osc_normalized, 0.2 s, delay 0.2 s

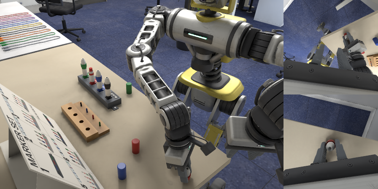R 448 203 24, -7 25 -97, 96 27 0, 24. L 453 322 210, -31 -22 -92, 58 -82 0, 35. Base. Camera 854 387 601, -62 -54 -57, -66 75 1

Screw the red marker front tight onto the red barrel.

[-0.015, -0.099, 0.259, -0.001, 0.010, 0.196, 0.70, 0.000, 0.000, 0.000, 0.000, 0.000, 0.000, 0.35, 0.000, 0.000, 0.000]
